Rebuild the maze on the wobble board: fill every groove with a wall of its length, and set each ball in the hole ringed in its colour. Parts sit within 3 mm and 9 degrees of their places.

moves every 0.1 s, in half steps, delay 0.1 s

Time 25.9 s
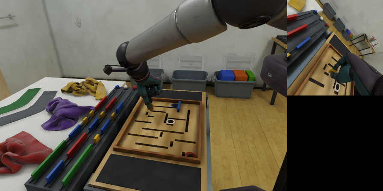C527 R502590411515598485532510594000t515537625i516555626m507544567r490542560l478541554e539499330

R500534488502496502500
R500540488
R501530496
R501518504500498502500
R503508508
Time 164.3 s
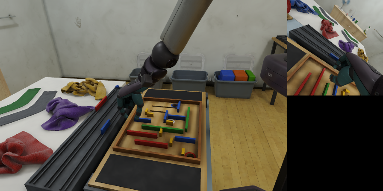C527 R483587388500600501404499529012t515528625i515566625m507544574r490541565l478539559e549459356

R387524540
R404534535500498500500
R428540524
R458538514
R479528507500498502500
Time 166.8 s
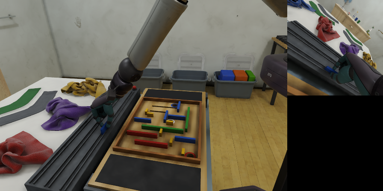C527 R460600396500600500404500527000t515536625i516559626m507544574r490540566l478539559e536476375

Rt499501500i500494500
Rt500505498i500496498m500500499r500500499
Rt501507497i501495497m500500497r500500497l501501498
Ri501497498
Rt500505498i501496498m500500497r500500497l501500497
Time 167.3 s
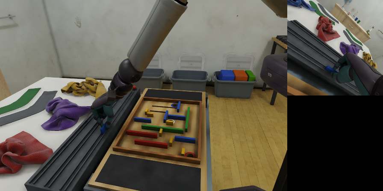C527 R460600396500600500404500527000t515538624i516557625m507544572r490540564l479540558e535476375

Rm500500497r500500497l500500498
hold
Ri500495499m500500497r500501498l500501498
hold
hold
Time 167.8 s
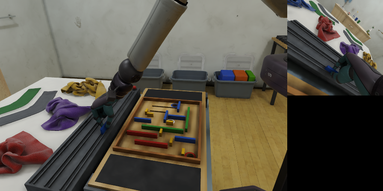C527 R460600396500600500404500527000t515538624i516557625m507544568r490540560l479540555e535476375

R502484500
R504470503500502500500
R509456505498512498500
R519452509496526497500
R538452518495544495500
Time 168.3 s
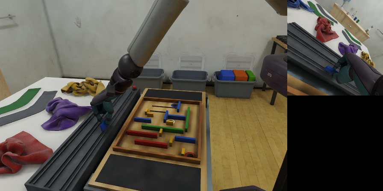C527 R460596396500600500405500530000t515538624i516557626m507544567r490541560l479541554e537473375

R559454527495560493500
R574462535495570491500e529466441
R583470538495572491500e526472447
R587478543495574491500
R587484543493574491500
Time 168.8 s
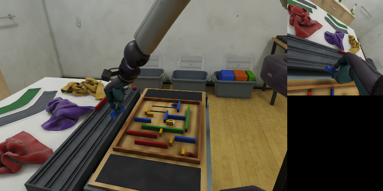C527 R474588402504600494427507568000t515538624i516557626m507544567r490541560l479541554e543466365

R589490543493574491500
R589494543493572491500
R589498541495572491500
R589502543495572491500
R589506543495572491500
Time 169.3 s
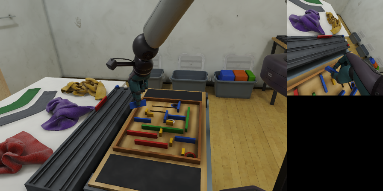C527 R492586411505599487472514595000t515538624i516557626m507544567r490541560l479541554e546463360

R587510541493572491500
R578512535493568493500
R564514530495562493500
R544514520497546493500
R525514512497530495500
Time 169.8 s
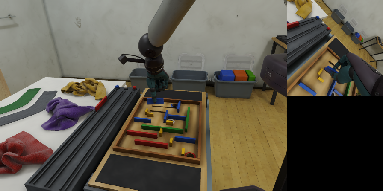C527 R508588418502598481522518596000t515538624i516557626m507544567r490541560l479541554e545464362

R511508506498514498500
hold
hold
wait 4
R497518493498498502500
R496536487
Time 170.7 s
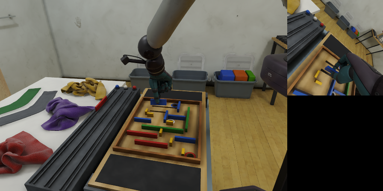C527 R510590419502598480531519593000t515538624i516557626m507544567r490541560l479541554e543465363

R496540487498498502500t501504499i501494498
R501530492
R502516498
R504508503
R503504507
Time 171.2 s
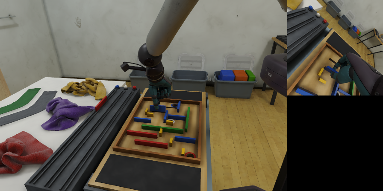C527 R509596417501598479529520593000t515537624i516556625m507544567r490541560l479541554e540469363

R501502506
R497502504506500499500
R494502499512498498500
R493502495522498499500
R495502493528498502500
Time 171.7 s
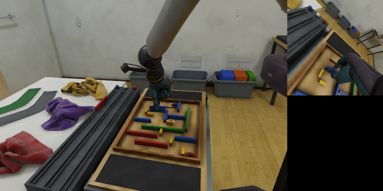C527 R509597418502598481530517594000t515537624i516556625m507544567r490541560l479541554e539471361

R497502490530500502500e500544417
R499504490530500502500e503544422
R503504494e502536444
R505506497512500502500e500522470
hold
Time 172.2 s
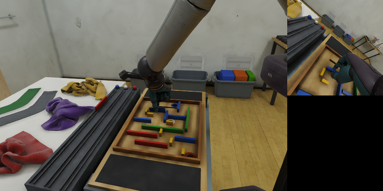C527 R508598416501600501529499596000t515537624i516556625m507544567r490541560l479541554e540479346

hold
hold
hold
hold
hold
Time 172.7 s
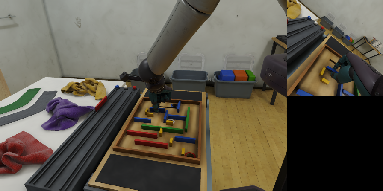C527 R509599416501600503529497596000t515537624i516556625m507544567r490541560l479541554e539480344

hold
R502498502t501502499i501497499
R502496502t500501500i500499500
R502494502t500498500i500502500
R502492500t500496500i499504500
R502482500t500492500i499508500m500500502r500500502l500499501
R500470502500498500500l500499503
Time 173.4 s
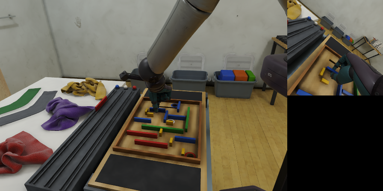C527 R508598416501600503529497596003t515534624i516559625m507544567r490541560l479541554e540479344

R489460506500488500500m500501503r500500504l500499504
R474456514498476500500m500500502r500499503l501499503
R446458525498458500500m499500502r500500502l500500502
R422462533496442499500m499500502r500500502l500500501
R405472541496434499500m500500502
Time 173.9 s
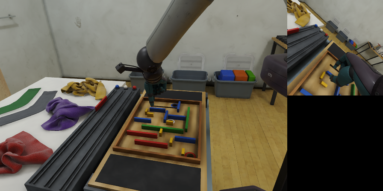C527 R503590419501600502514498599012t515528624i515565626m506544571r490540565l478539559e542474346

R399480542496430499500m500500502
R394488545496430497500
R395492543494428497500m500500501
R395498543496428497500m500499501
R395502543496428497500
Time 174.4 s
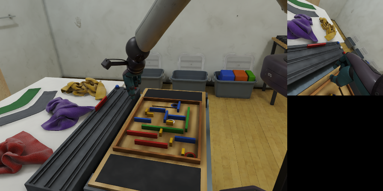C527 R481586427503600499463502593012t515528624i515566626m506544573r490540566l478539559e540471362

R395506541498428500500m500500501
R395512541498426502500
R397520542499426504500
R403526541499426506500
R416532534497430508500
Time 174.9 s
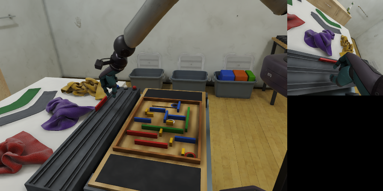C527 R459589436504600500421503561012t515528624i515566626m506544574r490540566l478539559e539474391

R437534529497436508500
R461530521497454508500
R482522512497470506500
R494514501
hold
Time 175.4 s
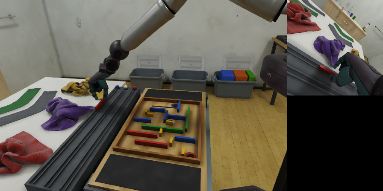C527 R448595441501600500404500528012t515528624i515566626m506544574r490540566l478539559e544489421

R501500496500498502500
hold
hold
hold
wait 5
R504510499t500505500i500494500
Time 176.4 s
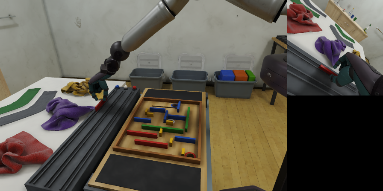C527 R447596441500600500404500527012t515528624i515566626m506544574r490540566l478539559e545491423

R504522499
R504526499t501505500i501493500
R502520500500502500500t500504500i501493500
R502510500t500504500i501493500
Rt500504500i501493499
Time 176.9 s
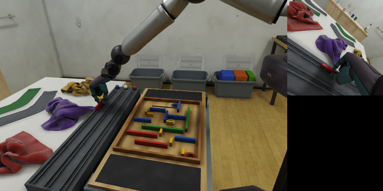C527 R448600441500600500404500527001t515535624i516557626m506544575r490540566l478539559e544493423

Rt500501500i500496499
Rt500505498i501493497m500500498r500500499l501500499
Rm500500497r500500497l501500497
Rt501505498i501494498m500500497
Rm500500497r500500497l500500498
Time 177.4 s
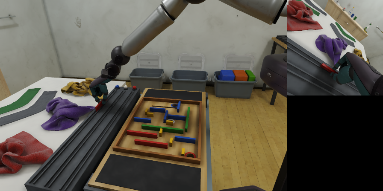C527 R448600441500600500404500528000t515535624i516555626m506544572r490540564l479539557e543494422

Rm500500497r500500497l500501498
Rm500500497r500501498
hold
hold
R502484498
R504470499
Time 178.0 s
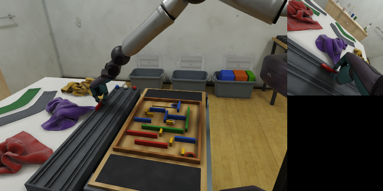C527 R448600441500600500404500528000t515536624i516555626m506544568r490541561l479540555e543494422

R515454496500510498500
R531448494498524498500
R559448486497544495500
R585454482495560493500
R606460479493570493500
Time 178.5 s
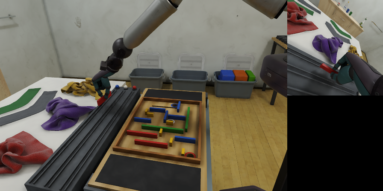C527 R454592440502600498409502542000t515535624i516554626m506544568r490541561l479540555e544483416

R616468480493574493500e495422364
R620476481495574493500e500440373
R622482481495574493500e504456385
R622488479495574491500e507466396
R620492479493574491500e509474410
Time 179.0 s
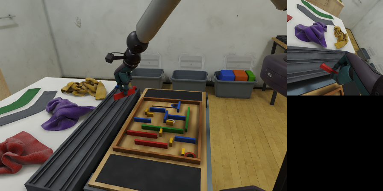C527 R478586435503600491443509582000t515535624i516554626m506544568r490541561l479540555e543467388

R621496477493574491500e509480424
R623502477493574491500e511484437
R623506477493572493500e511488449
R621510477493572493500
R606512481493568493500
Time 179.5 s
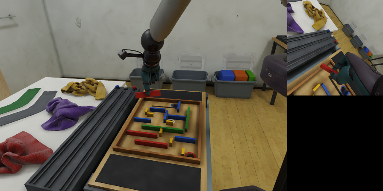C527 R503586430501599485493515599000t515535624i516554626m506544568r490541561l479540555e545462373

R587516482493562493500
R560516488495546493500
R537516493497530495500
hold
hold
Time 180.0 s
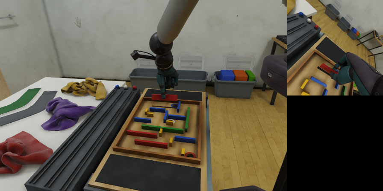C527 R517589427499598481529519594000t515535624i516554626m506544568r490541561l479540555e545462369

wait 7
R502500502
hold
hold
R501518496494498501500
R499536492487496504500
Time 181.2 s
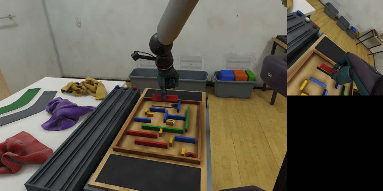C527 R517590427499598481530519594000t515535624i516554626m506544568r490541561l479540555e545463369

R501540494
R503530496
R504516501498500502500
R503510505
R503504507
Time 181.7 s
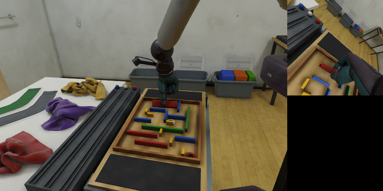C527 R517596426498597475528524593000t515535624i516554626m506544568r490541561l479540555e543465373

R501502506
R497502504506500499500
R494500499512500498500
R493500495521498497500
R495500491527498498500
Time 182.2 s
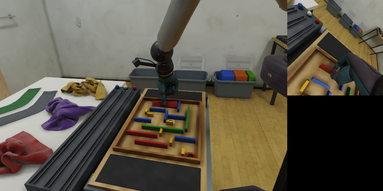C527 R517597427498597477528522593000t515535624i516554626m506544568r490541561l479540555e541467372

R497502490531500498500
R499504490528500500500
R501506494520500499500
R503506496
R504504501504500501500
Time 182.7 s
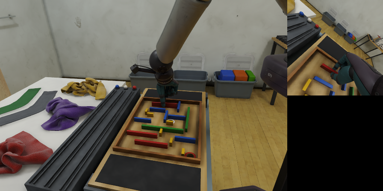C527 R516598426500600496528504596000t515535624i516554626m506544568r490541561l479540555e539475354

hold
hold
hold
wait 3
Rt500502499i500497499
R502498500t499500500i500501500
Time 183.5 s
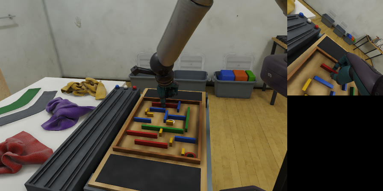C527 R517598426499600498528502596000t515535624i516554626m506544568r490541561l479540555e539476352

R502496500t500498500i500502500
R502492500t500496500i499504500
R502482502t501489500i499513499m500500502r500500501l500500501
R499470504500498500500t500488500i499516499r500500502l500500502
R492458515500490500500t500493500i499512500m500500502r500499503
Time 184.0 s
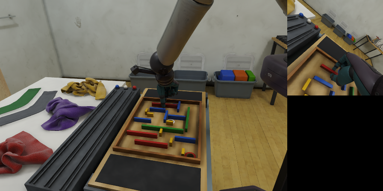C527 R517597425499600498528502596007t515529624i516560626m506544569r490541561l479540555e539476352

R481452532498480500500m500500502r500499503l500500502
R465456560496464497500m500500502
R449462586496452497500m500500502r500500502l500500502
R439474602496442497500m500500502
R436482610496440499500m500500502l501499502
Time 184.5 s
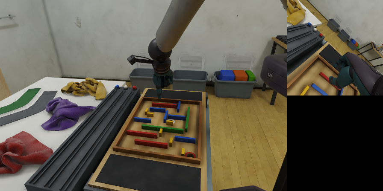C527 R511589433501600496511504599020t515522624i515572626m506544572r490540565l478540558e542469360

R434490610496440499500
R434498610496440501500
R434504608498438502500
R434510608499438504500
R434518606503436507500
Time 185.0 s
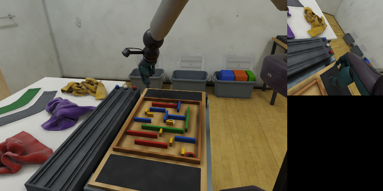C527 R497587456505600495468507594020t515522624i515572626m507543574r490540566l479539560e543467389

R437528602505438509500
R447536587505440509500
R460540567505446509500
R476534541503460508500
R489526521501474506500
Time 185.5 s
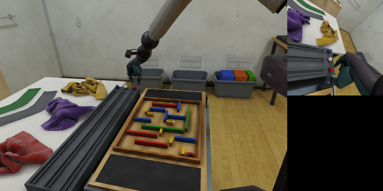C527 R485593477503600499430503572020t515522624i515572626m507543574r490540566l479539560e552476422

R495514505
hold
hold
hold
hold
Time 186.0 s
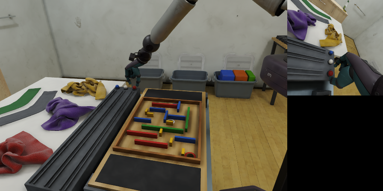C527 R483596480500600500422500563020t515522624i515572626m507543574r490540566l479539560e557481431

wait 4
R503498496
R503498494
hold
hold
hold
R502512500502500500500t500504500i500494500
R504524501
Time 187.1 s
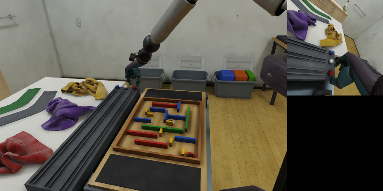C527 R483597479500600500422500563020t515522624i515572626m507543574r490540566l479539560e557480430

R504530499t500504500i500494500
R504522499t500503500i501494500
Rt500503500i501494500
Rt500503500i501494500
R502500498t500504500i500499499
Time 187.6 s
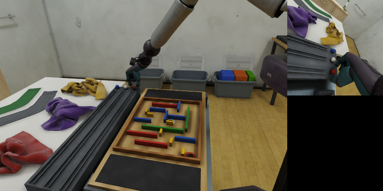C527 R483601479500600500422500563010t515528624i516563626m507544574r490540566l479539560e555483430

Rt500504500
Rt500500499i500496499
Rt500503499i501491498m500500499r500501499l500500498
Rt500504499i501490498m500500497r500500497
Ri501492498l500500497
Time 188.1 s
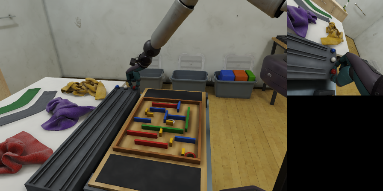C527 R483601479500600500422500563008t515530624i516561626m507544574r491540566l479539559e554483430

Rm500500497r500500497
Rm500500497r500500497l500500498
Rm500500497l500500498
Rm500500497r499501498l500501498
R504494499
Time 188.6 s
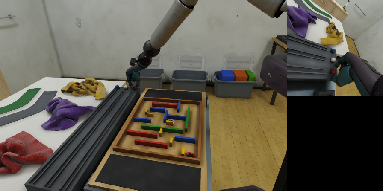C527 R483601479500600500422500563008t515530624i515561626m507544569r491540561l479539556e554483430

R504484499
R508472489500502500500t500505499r500501499l500500499
R512458471498504500500
R521452440496508497500
R531456410495514495500
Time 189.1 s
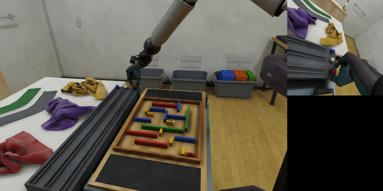C527 R484598478500600500423500564008t515529624i516560625m507544567r490541559l478540554e555480428

R541462387493516495500
R546470375493518495500
R551476372493518495500
R549480370493520495500
R549484370493520495500
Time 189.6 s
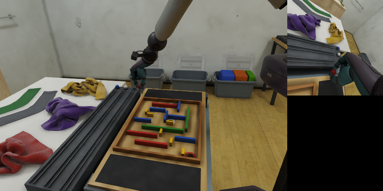C527 R492591455503600495431505572008t515529624i516560625m507544567r490542559l478540554e550466406

R549488370491518493500
R551490370491518493500i501495499
R549492372491518493500
R549492370493518495500
R549494370493518495500
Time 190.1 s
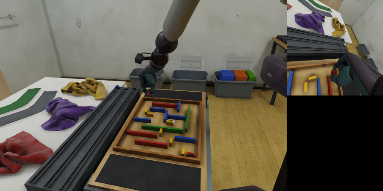C527 R502588428505599488441513580008t515529624i516560626m507544567r490542559l478540554e549458379

R549496370493518495500
R551498372491518495500e534484402
R551500372491520495500e539486409
R551500372491518495500t501506498
R549500372491518493500
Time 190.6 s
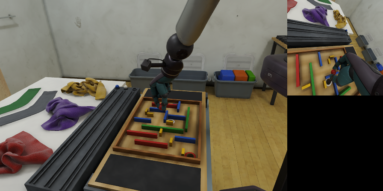C527 R512587400507598482453519586008t515529624i516560626m507544567r490542559l478540554e554455356

R549502372491518493500
R549504372491518493500
R549506372493518495500
R547510382493518495500
R541512397493518495500
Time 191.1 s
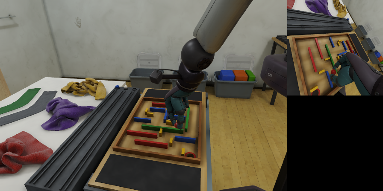C527 R522588372508596475466526590008t515530624i516560626m507544567r490542559l478540554e565453338

R531512424492514497500
R519512452494510497500
R512510475
hold
hold
